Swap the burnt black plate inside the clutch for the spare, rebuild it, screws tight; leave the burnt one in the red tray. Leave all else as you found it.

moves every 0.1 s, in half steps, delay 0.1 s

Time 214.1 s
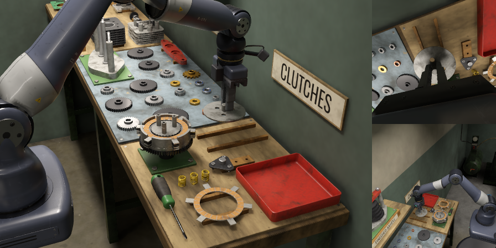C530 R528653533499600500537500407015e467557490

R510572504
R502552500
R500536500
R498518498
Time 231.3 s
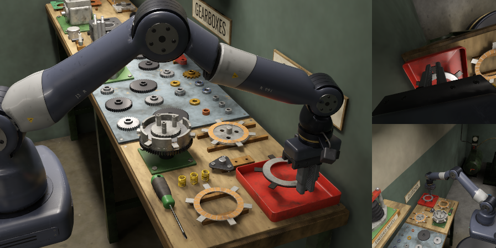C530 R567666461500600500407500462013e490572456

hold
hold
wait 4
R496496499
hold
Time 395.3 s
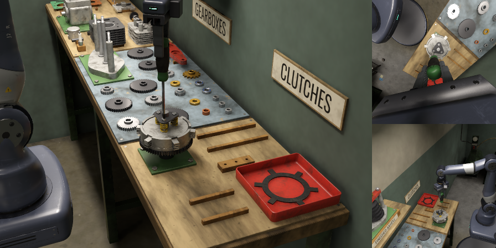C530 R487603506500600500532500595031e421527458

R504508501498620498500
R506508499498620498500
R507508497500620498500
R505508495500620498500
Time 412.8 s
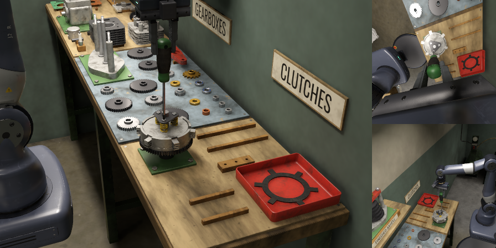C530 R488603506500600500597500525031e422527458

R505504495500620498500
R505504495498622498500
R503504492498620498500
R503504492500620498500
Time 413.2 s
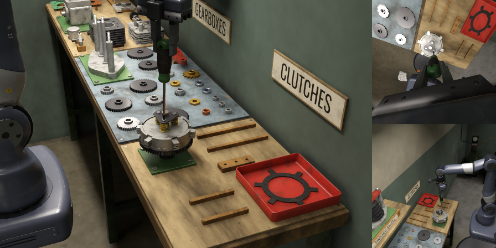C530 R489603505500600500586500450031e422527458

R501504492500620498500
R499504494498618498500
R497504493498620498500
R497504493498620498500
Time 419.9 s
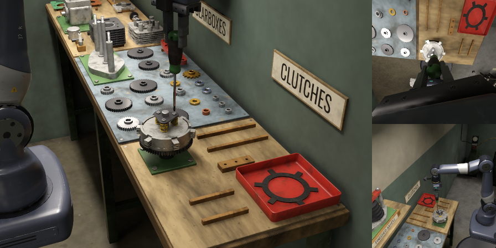C530 R495600512500600500575500433033e428528463

R493504422491430505500
R492524403485422505500
R492542391477418504500
R494564391469428501500
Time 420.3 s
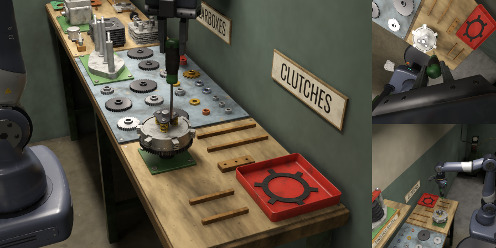C530 R494600498499600494596499472033e423527458

R495578400464444498500
R497590412460460495500
R499596425459474491500
R500600431459478489500
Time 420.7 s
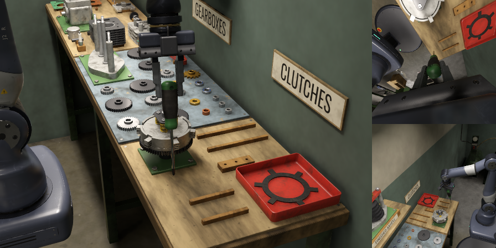C530 R493615475506596472598499520033e421527456

R498594441466482488500
R499582457475488490500
R497568479489492494500
R492552509506496501500
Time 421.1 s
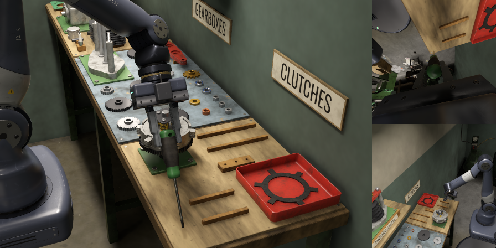C530 R493638461520582447594500535033e431529462

R487542530517500507500
R483538538523502510500
R483540538527500511500
R486542532527500511500
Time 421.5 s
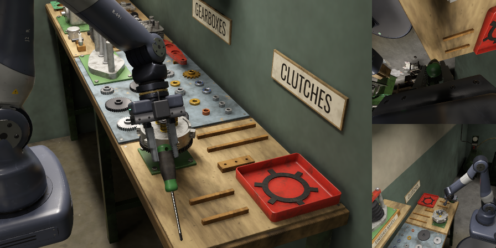C530 R490648465518587455593500537033e436531465

R487542528525500510500
R489542527523500508500
R490542525523500508500
R490542521521500508500
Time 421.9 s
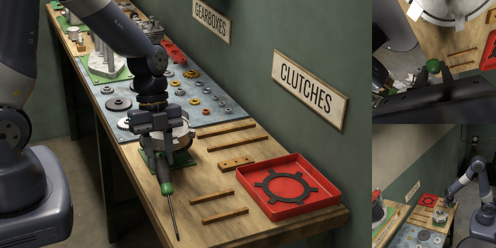C530 R488658472512595471593500537032e440532466

R493540517519500507500
R494538513519500507500
R494536511519500507500
R495534507517500507500
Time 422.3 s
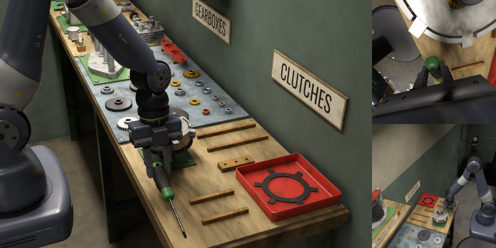C530 R486667476506599486593500537032e446535467

R495530505515500507500
R497528506515500507500
R497524504511500504500
R500514502508500501500
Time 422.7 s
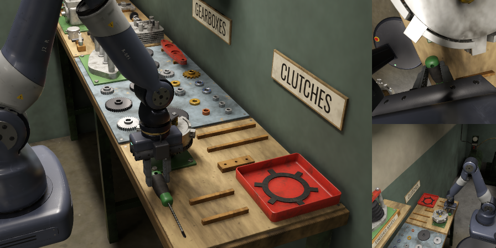C530 R485673478502600496593500537032e453538467

hold
hold
R500500500
hold
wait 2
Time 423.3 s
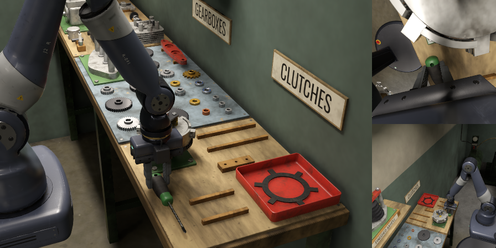C530 R485675478501600500593499537032e454539467

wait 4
R500500500500500500515
hold
hold
hold
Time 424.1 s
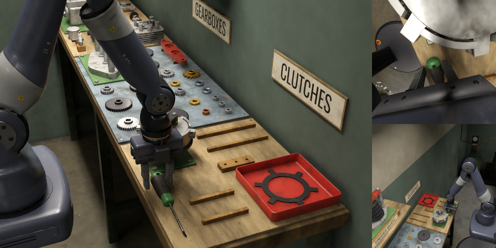C530 R486675479500600500593499537047e454539467

hold
hold
R498468498
R496432497
R487400494
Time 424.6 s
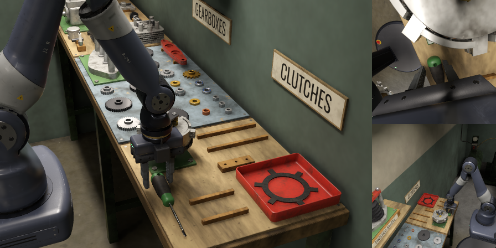C530 R486672478500600500593499537047e452537466

R477382490
R462378483
R453392480
R459418481
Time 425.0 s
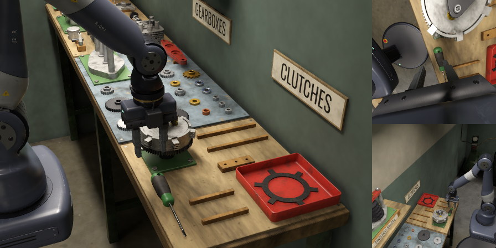C530 R481648476501600501593499537047e427528456

R470444487
R485472493
hold
hold
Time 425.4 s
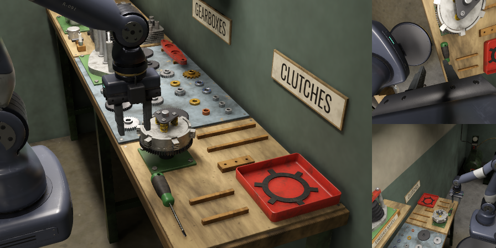C530 R474635474501600501593499537047e410526450

hold
R500500498
hold
hold
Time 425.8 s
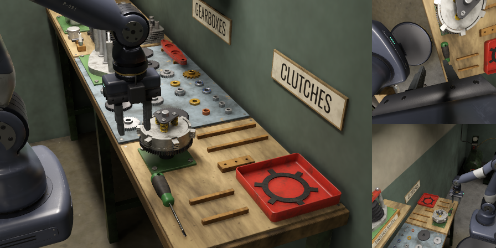C530 R474635474501600500593499537047e411526450

hold
hold
hold
hold
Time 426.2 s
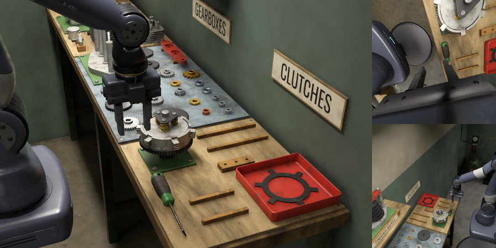C530 R474635474501600500593499537047e411526450

hold
hold
hold
hold
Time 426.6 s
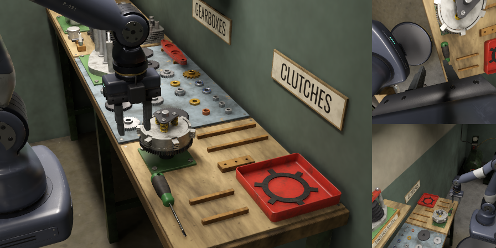C530 R474635474501600500593499537047e411526450

done
